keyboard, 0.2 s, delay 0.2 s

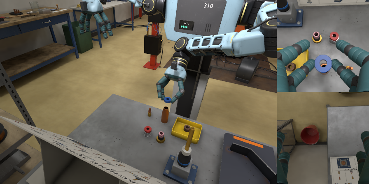R -185 207 725, 0 100 0, 88 0 -48, 112, tips 19 -66 131, 19 66 131, -19 66 131, -19 -66 131. L 116 406 512, -34 71 -61, -88 0 48, 38, tips 18 27 131, 19 -27 131, -19 -19 132, -19 21 132. Base. Camera 554, 0 59 81, 100 0 0

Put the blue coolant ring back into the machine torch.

L> d4 r31 s39
